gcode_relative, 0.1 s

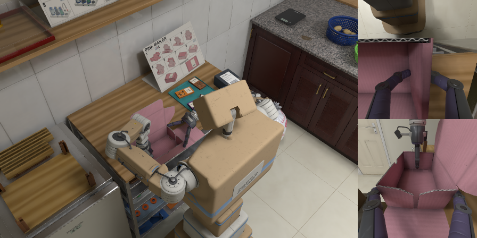R 399 -67 56, 5 93 -37, 100 -6 0, 126, tips 0 -86 141, 0 84 143. L 408 137 23, 3 -1 -100, 5 100 -1, 26, tips 0 22 144, 0 -21 145. Base. Camera -455 704 1484, 48 -46 -75, -69 -73 0

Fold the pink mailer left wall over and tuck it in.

T2 G91 G1 X0.2 Y0.3 Z0.4 A0.0 B0.0 C0.0 S9.6
T2 M100 (thumb) 0.0 -1.3 -0.1
T2 M100 (index) 0.0 1.3 -0.6
